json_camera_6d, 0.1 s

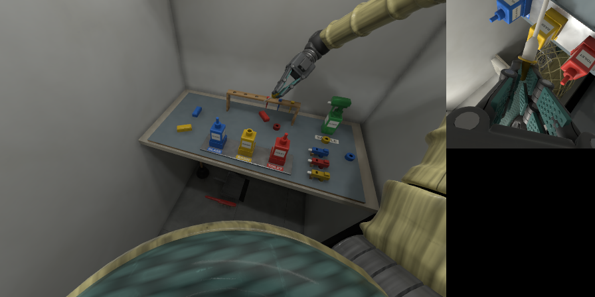R 216 -217 658, -64 77 5, 76 63 15, 10. Camera 643, 0 -65 -76
{"arm": {"position": [0.216, -0.217, 0.658], "rotation": [-0.083, -0.130, 0.988, 0.763, 0.629, 0.147], "gripper": 0.010}}

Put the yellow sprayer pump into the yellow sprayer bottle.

{"arm": {"position": [0.166, -0.206, 0.617], "rotation": [0.015, 0.231, 0.973, 0.698, 0.694, -0.176], "gripper": 0.000}}
